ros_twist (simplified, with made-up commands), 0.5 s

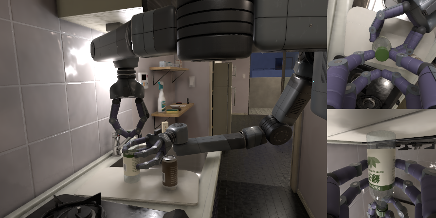R 696 69 92, 40 91 -13, -92 40 1, 50, tips 22 -34 175, 22 35 175, -22 34 175, -22 -34 175. L 690 93 191, 0 0 -100, -92 -39 0, 26, tips 22 23 176, 22 -22 176, -22 -8 172, -22 9 172. Camera 352 718 376, 32 -93 -15, -95 -32 -3

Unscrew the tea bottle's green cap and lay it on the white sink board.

right_twist: {linear: {x: 0.000, y: 0.000, z: 0.000}, angular: {x: 0.00, y: 0.00, z: 0.00}}
right_gripper: {position: 0.035}
right_thumb: {thumb_x: 0.000, thumb_y: 0.000, thumb_z: 0.000}
right_index: {index_x: 0.000, index_y: -0.002, index_z: -0.001}
right_middle: {middle_x: 0.000, middle_y: -0.003, middle_z: 0.001}
right_ring: {ring_x: 0.000, ring_y: 0.000, ring_z: 0.000}
left_twist: {linear: {x: 0.015, y: 0.002, z: 0.019}, angular: {x: 0.00, y: 0.00, z: -0.73}}
left_gripper: {position: 0.035}
left_thumb: {thumb_x: 0.000, thumb_y: 0.007, thumb_z: 0.000}
left_index: {index_x: 0.000, index_y: -0.009, index_z: 0.000}
left_middle: {middle_x: 0.000, middle_y: -0.033, middle_z: 0.009}
left_ring: {ring_x: 0.000, ring_y: 0.033, ring_z: 0.009}
